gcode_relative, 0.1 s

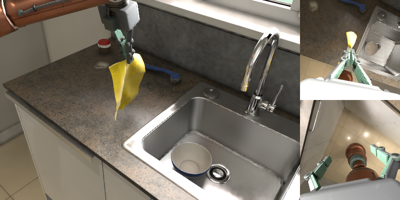R 510 14 1150, 0 0 -100, 0 -100 0, 138. L 463 778 1156, 15 19 -97, 79 -61 0, 2. Camera 443 2 1580, 10 79 -61, 99 -9 4

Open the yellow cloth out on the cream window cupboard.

T1 G91 G1 X0.0 Y-0.2 Z0.0
T2 G91 G1 X18.0 Y-16.8 Z0.4 A0.0 B0.0 C0.0 S0.2
